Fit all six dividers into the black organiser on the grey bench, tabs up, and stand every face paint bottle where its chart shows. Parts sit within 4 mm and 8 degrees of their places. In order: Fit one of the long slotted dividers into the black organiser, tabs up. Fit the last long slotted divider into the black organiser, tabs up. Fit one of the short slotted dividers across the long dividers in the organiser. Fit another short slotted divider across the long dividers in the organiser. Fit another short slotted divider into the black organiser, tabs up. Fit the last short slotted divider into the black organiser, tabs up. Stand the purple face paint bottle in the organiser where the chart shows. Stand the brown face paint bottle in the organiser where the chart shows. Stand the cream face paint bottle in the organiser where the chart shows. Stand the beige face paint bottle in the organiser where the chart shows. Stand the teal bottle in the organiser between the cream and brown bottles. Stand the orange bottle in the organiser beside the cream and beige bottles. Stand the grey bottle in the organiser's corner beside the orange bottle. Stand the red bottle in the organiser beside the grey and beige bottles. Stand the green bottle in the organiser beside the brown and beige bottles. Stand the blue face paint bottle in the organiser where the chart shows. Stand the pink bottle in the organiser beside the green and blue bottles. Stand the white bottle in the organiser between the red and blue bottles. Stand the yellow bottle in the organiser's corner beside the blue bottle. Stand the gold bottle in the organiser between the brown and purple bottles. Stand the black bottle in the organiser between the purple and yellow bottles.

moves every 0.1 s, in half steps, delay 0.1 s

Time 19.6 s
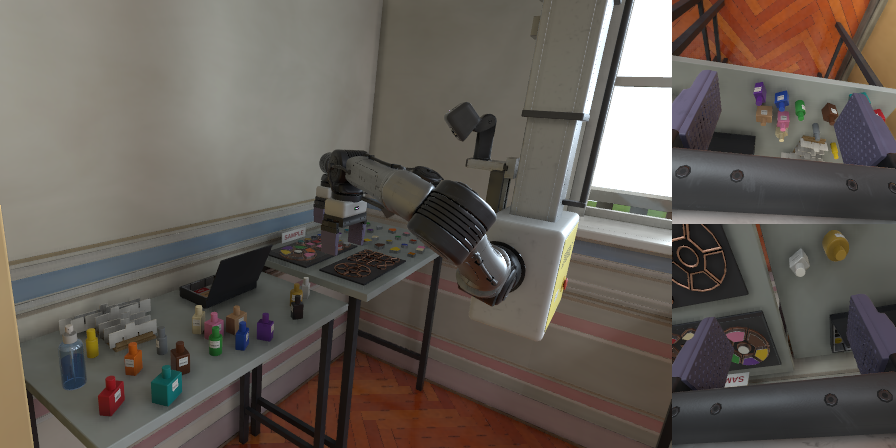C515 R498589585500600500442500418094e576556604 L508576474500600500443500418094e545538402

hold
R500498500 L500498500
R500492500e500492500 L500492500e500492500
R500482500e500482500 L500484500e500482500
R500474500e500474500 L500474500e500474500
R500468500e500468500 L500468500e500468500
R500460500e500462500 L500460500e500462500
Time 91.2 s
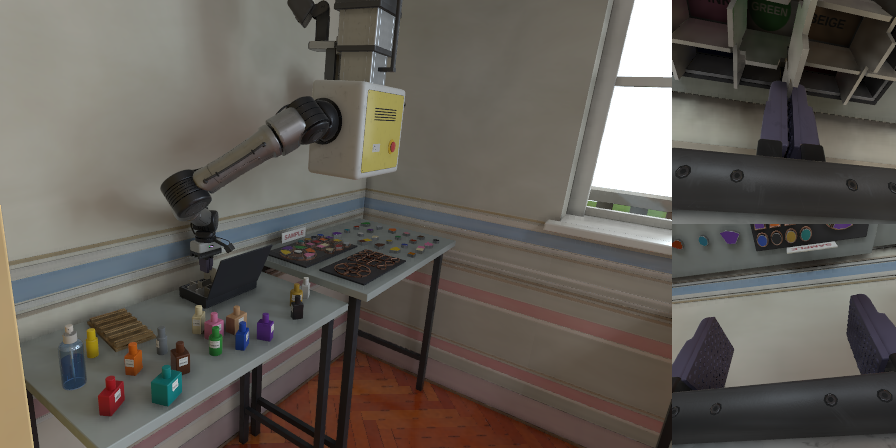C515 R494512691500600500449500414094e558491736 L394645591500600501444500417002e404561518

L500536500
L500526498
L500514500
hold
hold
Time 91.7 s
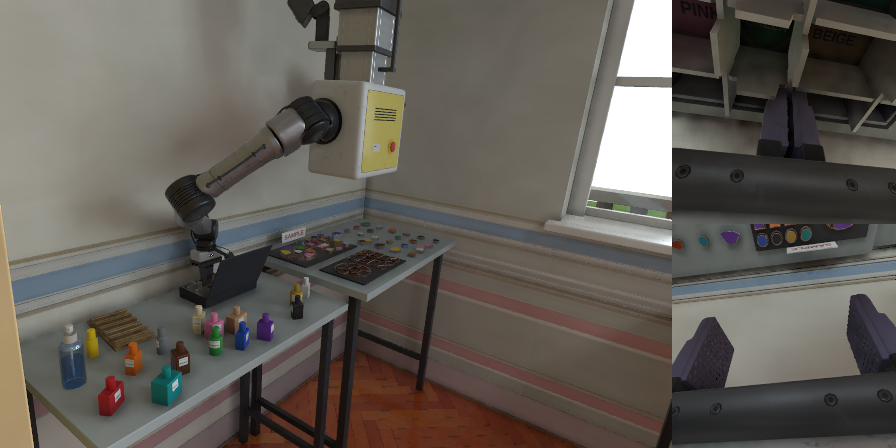C515 R494512691500600500449500414094e558491736 L394652591500600501444501417002e406564521

hold
L500500500500500500512
hold
hold
hold
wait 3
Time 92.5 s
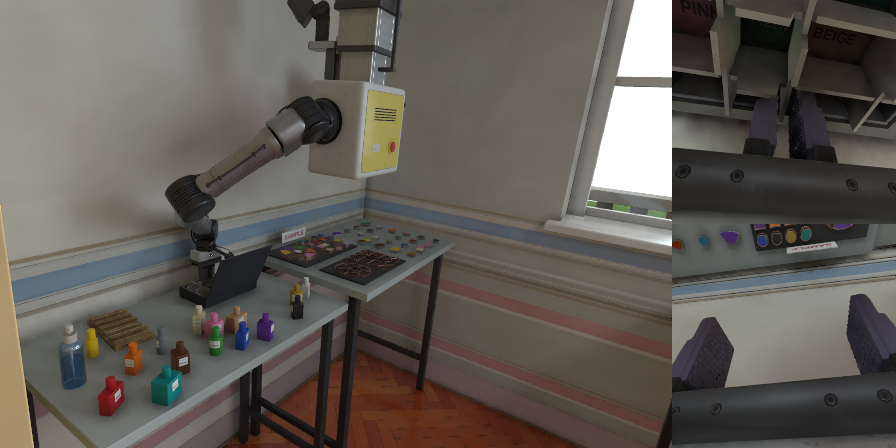C515 R494512691500600500449500414094e558491736 L394652591500600501444501417014e406564521

hold
hold
hold
hold
L500472500500500500540e489482494
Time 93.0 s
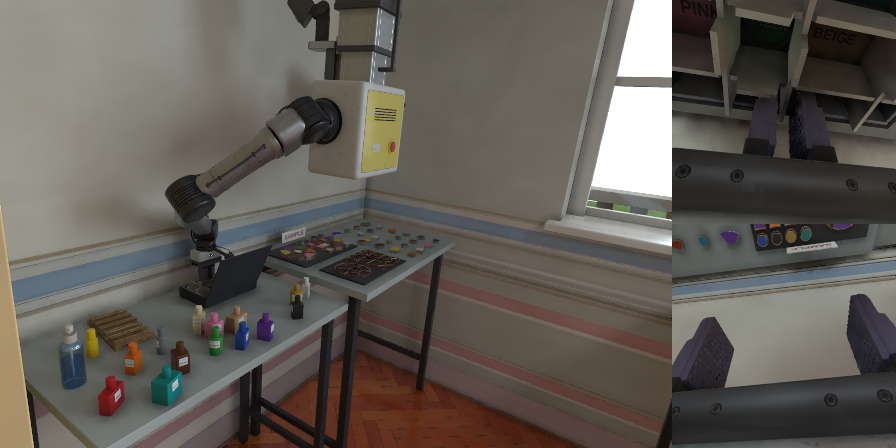C515 R494512691500600500449500414094e558491736 L394652591500600501444501417014e406564521

L499444494500502500540
L498428469500512500540
L501432437498524500539
L502446411498530500500
L502460399500530500500
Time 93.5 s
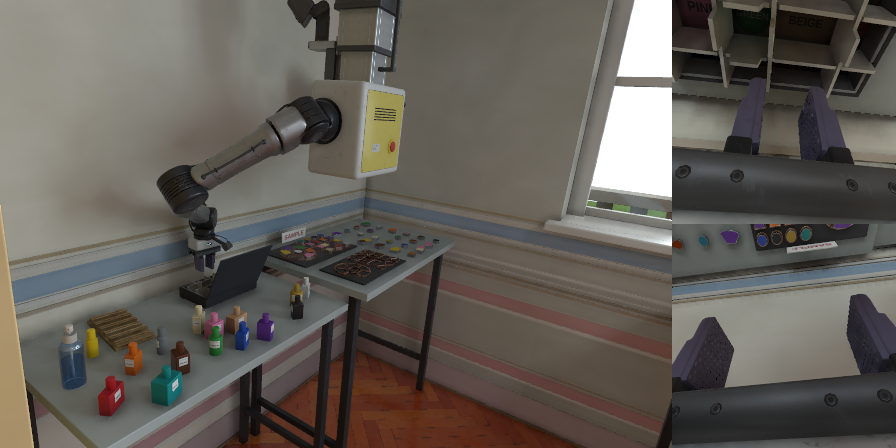C515 R494512691500600500449500414094e558491736 L394639584500600500437500422034e403556512

L505472393500530500500
L510478392500530500500
L514480393500530500500
L518480391500530498500
L528480393500530498500
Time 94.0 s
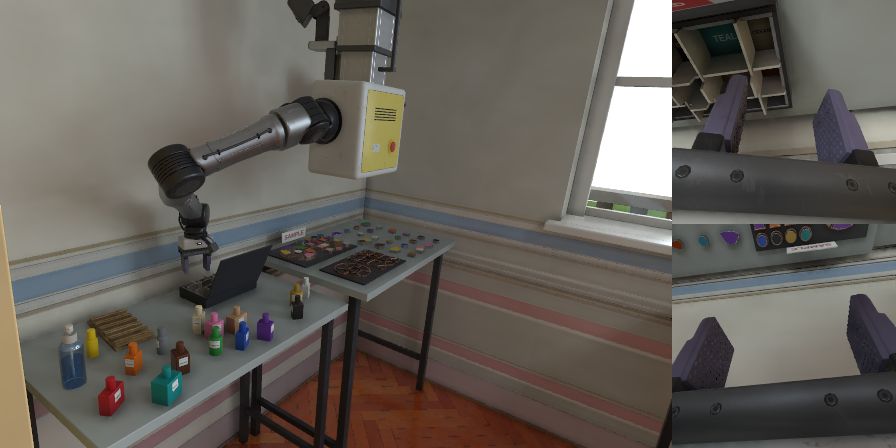C515 R494512691500600500449500414094e558491736 L396631557499600500418500442055e410540489

L539480399500530500500
L555484411498532500500
L572488420498530500500
L586494432500530500500
L596500444500530500500
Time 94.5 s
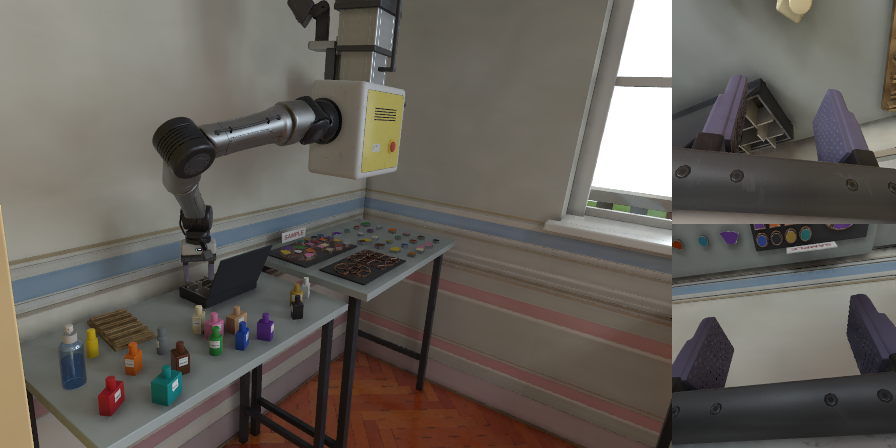C515 R494512691500600500449500414094e558491736 L409626532500600500406500467055e421525473

L601506458500530500500
L606510467500530500500
L607514473500530500500
L606520477500530500500
L605528481500530498500
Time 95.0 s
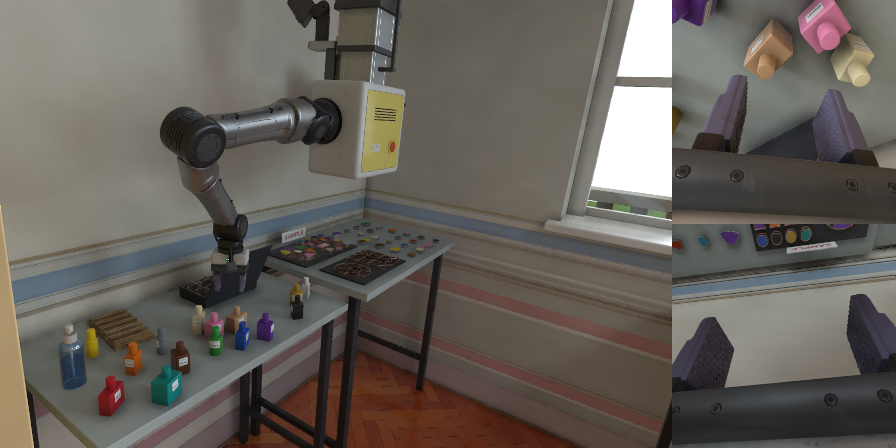C515 R494512691500600500449500414094e558491736 L435628520500600500400500495055e427520467

L601536484500530500500
L579544488500526500500e495558517
L556548492500522500500
L525532496500514500500
L513512498
